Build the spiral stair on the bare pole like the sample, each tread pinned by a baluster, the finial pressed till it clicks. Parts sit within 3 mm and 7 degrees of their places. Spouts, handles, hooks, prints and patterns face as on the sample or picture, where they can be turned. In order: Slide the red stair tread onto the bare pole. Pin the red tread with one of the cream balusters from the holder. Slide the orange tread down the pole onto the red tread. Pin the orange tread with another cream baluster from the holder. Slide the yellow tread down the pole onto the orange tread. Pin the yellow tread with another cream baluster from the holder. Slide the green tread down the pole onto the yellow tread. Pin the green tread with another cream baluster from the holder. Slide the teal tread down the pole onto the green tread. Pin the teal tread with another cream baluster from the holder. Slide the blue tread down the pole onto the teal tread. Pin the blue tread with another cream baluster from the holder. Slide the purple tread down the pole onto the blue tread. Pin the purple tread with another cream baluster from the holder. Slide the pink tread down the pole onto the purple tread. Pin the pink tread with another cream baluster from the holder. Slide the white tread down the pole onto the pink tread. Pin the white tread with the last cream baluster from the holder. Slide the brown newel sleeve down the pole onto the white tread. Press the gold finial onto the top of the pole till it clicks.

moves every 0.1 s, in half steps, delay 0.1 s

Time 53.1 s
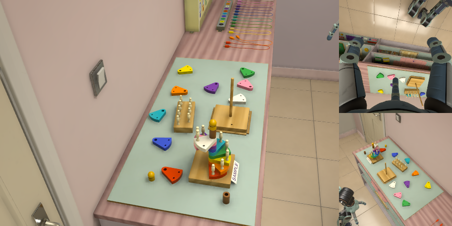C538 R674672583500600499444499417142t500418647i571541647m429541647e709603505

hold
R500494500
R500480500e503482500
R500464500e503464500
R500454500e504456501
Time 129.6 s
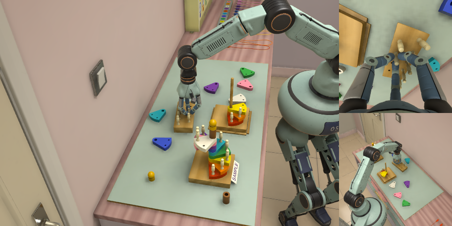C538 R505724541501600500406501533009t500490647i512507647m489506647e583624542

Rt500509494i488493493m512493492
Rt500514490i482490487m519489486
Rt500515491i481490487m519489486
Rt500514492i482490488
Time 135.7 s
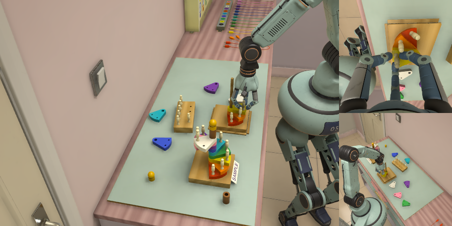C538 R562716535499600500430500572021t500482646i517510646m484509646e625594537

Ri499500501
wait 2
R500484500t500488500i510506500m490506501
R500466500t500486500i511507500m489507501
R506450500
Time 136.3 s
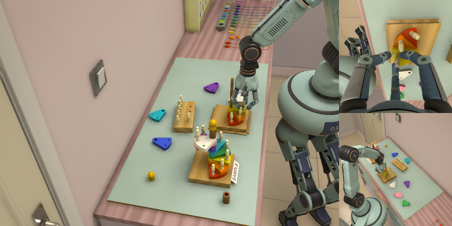C538 R562715535499600500430500572024t500480647i517510647m482510646e626593537

R511438499i505503500m495503500
R530438499
R550448506
R559466526
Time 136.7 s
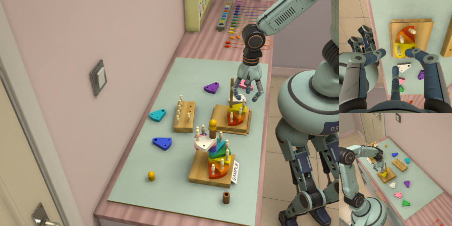C538 R565703535499600500430500572050t500467647i528517647m472516647e636590539

R557486550
R549504578
R540518599
R529526608501504498500
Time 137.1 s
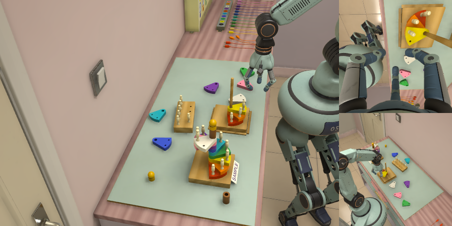C538 R577699546499600499430500572050t500467647i528517647m471517647e649587542

R524532614501508498500
R518534612503512500500
R514536614503516500500
R513540615501518498500
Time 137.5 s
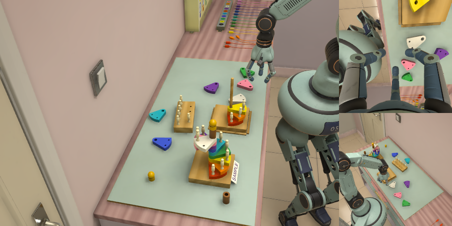C538 R582704566499600499433500574051t500467647i529517647m471517647e645587547

R512544617501518498500
R507544613503518500500
R506544612504518498500
R506546612504516498500
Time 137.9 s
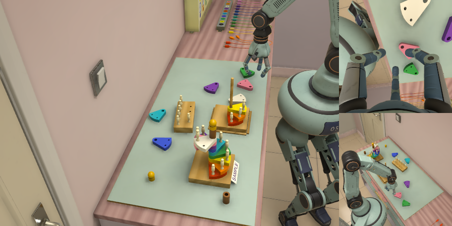C538 R585713594499600498445501583051t500467647i529517647m471517647e634588560

R504546610503516500500
R502542603503518500500
R501534589503516500500
R501526564503512500500
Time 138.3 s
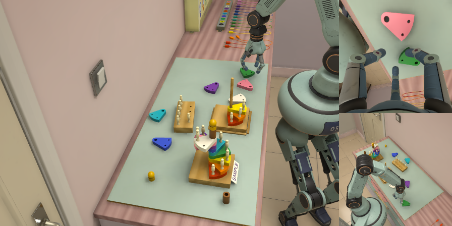C538 R586723617500600499456501590051t500467647i529517647m471517647e624593578

R501518543502508501500
R499508523
R499504507
R500500500501500498500
